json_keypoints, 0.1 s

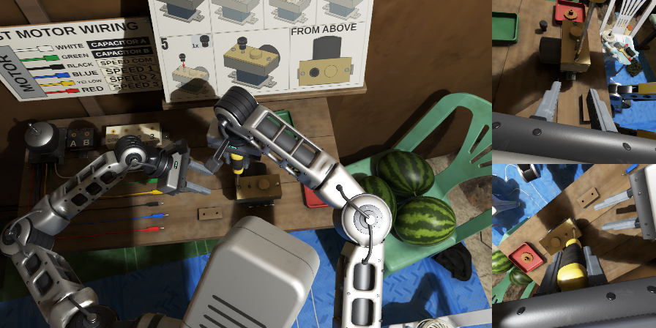R 457 53 1015, -2 0 -100, 9 100 0, 29. L 441 131 888, 9 -73 -68, -99 -13 0, 40. Base. Camera 77 -43 1860, 40 8 -91, 20 -98 0
{"right": {"points": [459.1, 53.3, 1135.1, 454.8, 28.6, 1015.2, 459.4, 77.3, 1015.0]}, "left": {"points": [430.0, 218.8, 969.4, 411.7, 127.6, 887.8, 471.1, 135.3, 887.9]}, "base": [0.0, 0.0, 0.000]}

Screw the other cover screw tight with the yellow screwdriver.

{"right": {"points": [457.6, 54.1, 1135.1, 464.0, 35.1, 1015.2, 448.1, 70.5, 1015.0]}, "left": {"points": [430.3, 218.8, 969.2, 412.0, 127.7, 887.6, 471.3, 135.3, 887.7]}, "base": [-0.1, 0.0, 0.000]}
